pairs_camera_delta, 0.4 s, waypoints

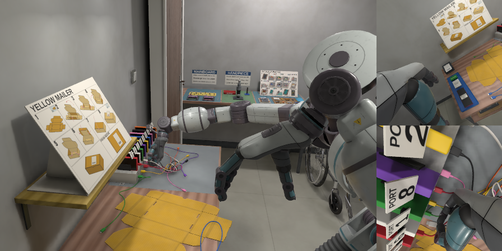R -209 196 1576, -30 43 -85, 8 90 43, 0, tips 24 48 134, 28 64 136, 9 54 84. L 146 140 626, -2 94 35, 100 4 -6, 119, tips 21 14 152, 30 -130 154, 6 -130 154. Base. Camera 825, 2 -94 -35

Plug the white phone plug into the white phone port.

R: position x=-1 y=+2 z=+2 rotation rx=-2.7 ry=-2.1 rz=+3.5 thumb thumb_x=+1 thumb_y=+5 thumb_z=-2 index index_x=+1 index_y=-5 index_z=-3 middle middle_x=+0 middle_y=+0 middle_z=+3 | L: position x=+0 y=+0 z=+0 | base forward=+0 left=+0 turn_left=+0.0
